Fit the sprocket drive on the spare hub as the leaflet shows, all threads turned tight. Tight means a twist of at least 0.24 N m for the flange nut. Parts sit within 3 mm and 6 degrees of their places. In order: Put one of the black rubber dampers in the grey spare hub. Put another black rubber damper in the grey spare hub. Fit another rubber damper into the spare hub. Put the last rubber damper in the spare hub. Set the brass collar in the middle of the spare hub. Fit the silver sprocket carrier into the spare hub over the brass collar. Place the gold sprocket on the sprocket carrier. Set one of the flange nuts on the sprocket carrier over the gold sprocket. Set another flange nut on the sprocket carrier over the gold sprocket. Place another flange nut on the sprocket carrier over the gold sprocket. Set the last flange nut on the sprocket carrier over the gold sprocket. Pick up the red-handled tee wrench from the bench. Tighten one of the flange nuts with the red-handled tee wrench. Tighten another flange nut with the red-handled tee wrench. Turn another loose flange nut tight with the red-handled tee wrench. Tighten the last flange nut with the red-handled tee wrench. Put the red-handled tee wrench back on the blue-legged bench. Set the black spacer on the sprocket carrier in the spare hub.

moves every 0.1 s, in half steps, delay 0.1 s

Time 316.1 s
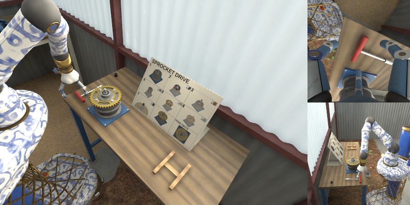C546 R402672433506599510576489564105t500439647i553530647m447530647e421550378

R577482589527506484500t500504500i490494500m510494500
R582482596522506487500t500506500i489494500m511494500e505512517
R586480600520506487500t500508500i490494500m511494500
R584480600518506489500t500509500i490494500m511494500
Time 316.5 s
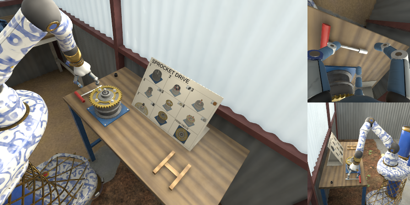C546 R419668454516595525577472557083t500445647i541524647m460523647e422552381

R581482593511506494500t500508500i490494500m510494500
R577482589500506500500t500509500i490494500m510494500
R570484582484504510500t500511500i490494500m511494500
R561488574473504518500t500512500i491495500m509495500
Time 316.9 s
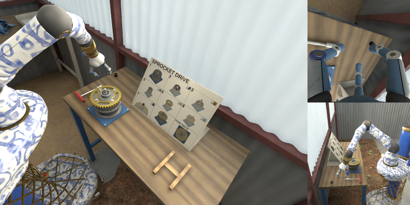C546 R435664472517596523579473554058t500456647i529517647m471517647e427563388

R556492569470504522500t500512500i496497500m505497500
R552496567473504520500t500512500i496498500m503498500
R539520551477502515500t500502499i497498499m503498499
R522548528487502508500t500503498i491495497m508496497
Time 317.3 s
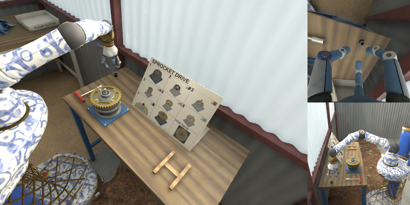C546 R445665485502600503583497556040t500470646i524514647m477513647e426582406

R513550510493502503500t500504500i499500500m501500500
R506538503t500503500i499499500m502499500
R502522500t500505500i497498499m503498499
Rt500501501i502501501m497501501
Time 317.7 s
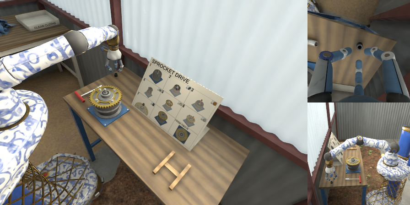C546 R446673486500600500584500555033t500472646i521512646m480512646e425590411

Rt500501501
hold
hold
hold
hold
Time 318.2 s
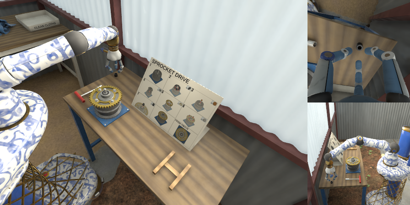C546 R446673486500600500584500555036t500473647i522513647m477513647e425590410

R499512504
R499526506
R497536506
R497538504
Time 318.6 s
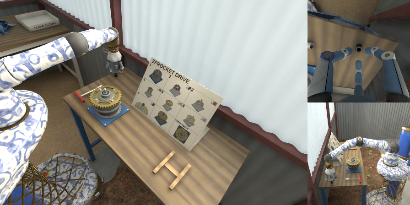C546 R446678487500600500584500555037t500473647i523513647m477513647e425593412

R500530502
R500524500
R500514500
hold
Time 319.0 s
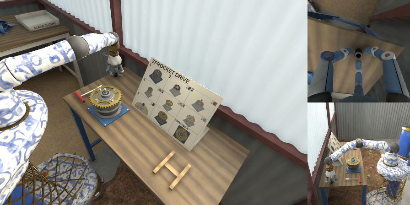C546 R446683488500600500584500555037t500473647i523513647m477513647e424596413

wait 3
Rt500506500i495497500m505497500
Rt500512500i490495500m510495500
Rt500503499i496498499m504498499
Rt500506498i492495497m508495497
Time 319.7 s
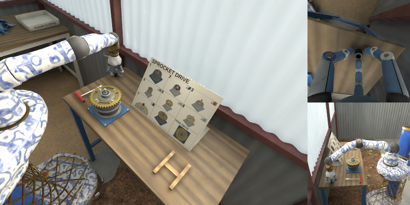C546 R446683488500600500584500555024t500481647i517510647m482510647e425596413

Rt500504500i497498500m503498500
Rt500503500i498499500m502499500
Rt500504499i495497498m505497498
R500500500t500504497i494496496m506496496
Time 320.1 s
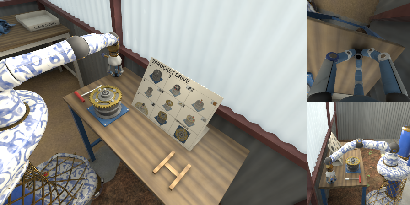C546 R446683488500600500584500555019t500483647i515509647m485509647e425596413

Rt500506498i493496497m508495497
Rm507496497
Rt500506498
hold
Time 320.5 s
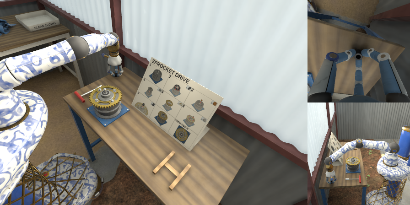C546 R446683488500600500584500555017t500483647i514508646m486508646e425596413

hold
R500482500
R500462498502500498500
R500442484507500495500
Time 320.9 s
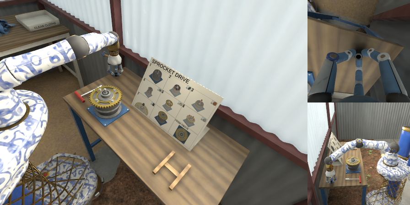C546 R446680487501600501584499555017t500483646i514508646m486508646e425594412

R501432466514502490500
R501436439521506483500
R500446423527508480500
R499456415530506476500
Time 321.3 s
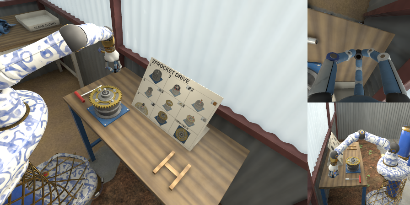C546 R447667477513598515584481550017t500483646i514508646m486508646e430573393

R499458415530506476500
R496456408526508478500
R495452398521508481500e455410412
R497448390510508489500
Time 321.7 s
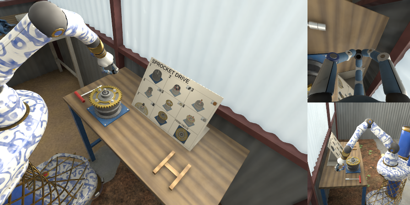C546 R447657458531589533581457540017t500483646i514508646m486508646e422550374

R502444385498510498500
R505444391487512506500
R505448402479510517500
R504452412474508526500
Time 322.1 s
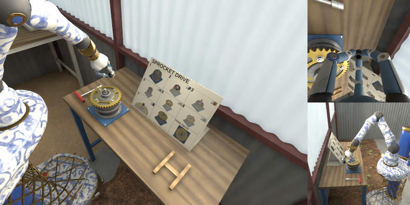C546 R448646434531592525585462536017t500483646i514508646m486508646e412538356

R504456420473508532500i492497497
R504456424474508535500
R502460423476506535500
R500480431481504529500
